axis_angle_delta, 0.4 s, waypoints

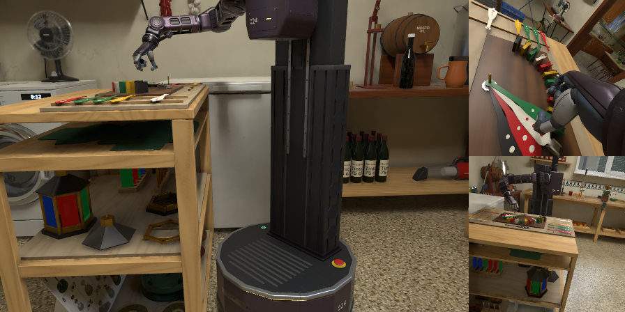R 253 -496 915, -3 13 -99, 97 22 0, 26, tips 14 12 91, 13 65 91, 5 36 62, -8 34 55, -18 32 50. Base. Camera 879 758 944, -62 -74 -27, -76 65 -2

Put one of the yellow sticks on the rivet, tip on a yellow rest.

position: 0.0 -0.1 0.4; rotation: 0.90 0.00 0.43 0.1; gripper: 2.5; thumb: 0.0 0.0 0.0; middle: 0.0 0.0 -0.1; little: 0.0 0.0 0.0
base: 0.0 0.0 0.0
